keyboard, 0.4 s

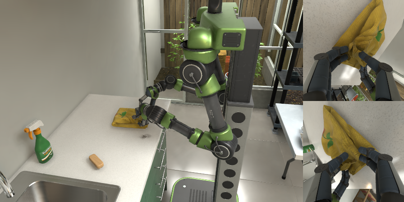R -87 805 1308, -55 78 -29, 69 62 37, 24, tips 0 -21 146, 12 20 147, -12 20 147. L -107 803 1187, -35 78 52, -44 -62 65, 24, tips 0 21 145, 12 -20 146, -12 -20 146. Base. Camera 994, -2 50 87, 100 5 0

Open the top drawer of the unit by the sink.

R> d18 r5 w3 z5 thumb 0 -3 0 index 0 2 0 middle 0 1 0 L> d15 r5 s12 z4 thumb 0 2 0 index 0 -1 0 middle 0 -1 0
